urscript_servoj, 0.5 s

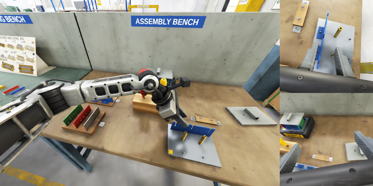R joints 9 71 48 125 -93 94 15, 375 -398 342, 83 15 -54, 17 -98 0, 110. L joints 76 13 -81 97 -88 55 -22, 372 -151 100, -12 -68 -72, -98 17 0, 34. Torso joints 385. Base. Camera 126 4 420, 78 4 -63, 5 -100 0
servoj([0.1642, 1.2348, 0.8404, 2.1812, -1.6259, 1.6351, 0.2672]) # right
rq_move(0) # right
servoj([1.3274, 0.2344, -1.4199, 1.6908, -1.5292, 0.9651, -0.3908]) # left
rq_move(176) # left
set_torso([0.385])
set_base([0.000, 0.000, 0.0000])

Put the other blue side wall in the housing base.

servoj([1.2863, 0.6060, -1.3198, 1.8850, -1.3666, 1.0601, -0.5896]) # left
set_base([0.000, 0.000, -0.0002])
